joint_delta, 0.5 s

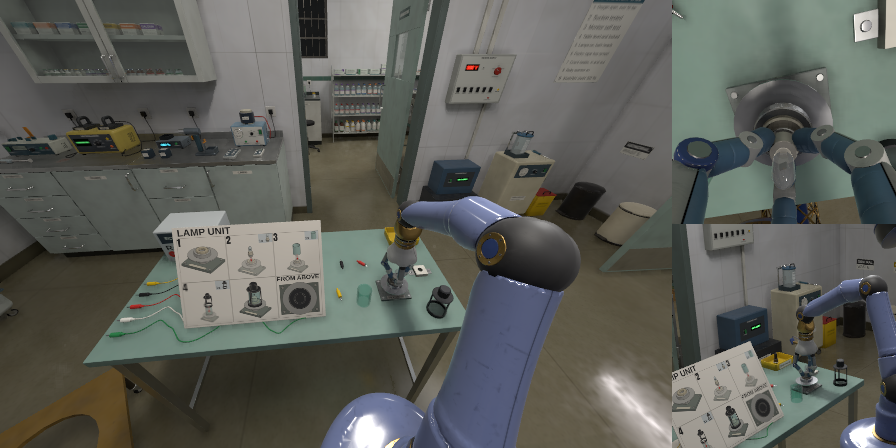R joints 35 27 35 99 -17 59 134, 515 -65 890, 0 0 -100, -62 -79 0, 14, tips 0 -16 146, 13 8 146, -12 7 145. Torso joints 427. Camera 27 149 1467, 81 -2 -59, -3 -100 0

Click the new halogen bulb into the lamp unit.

R509517514507480487516501t500525485i470482476m528484478 T499
